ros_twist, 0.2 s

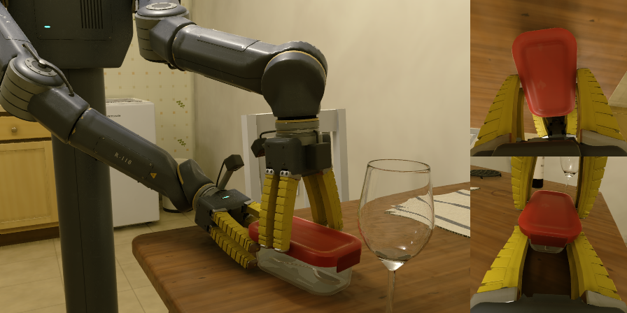R 728 225 27, 92 31 -25, 32 -95 0, 74. L 784 242 59, 8 3 -100, 27 -96 0, 93. Camera 1333 -107 308, -90 39 -19, 40 92 -1

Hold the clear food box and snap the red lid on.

right_twist: {linear: {x: 0.000, y: 0.000, z: 0.000}, angular: {x: 0.00, y: 0.00, z: 0.00}}
right_gripper: {position: 0.065}
left_twist: {linear: {x: 0.000, y: 0.001, z: -0.026}, angular: {x: 0.00, y: 0.00, z: 0.00}}
left_gripper: {position: 0.081}
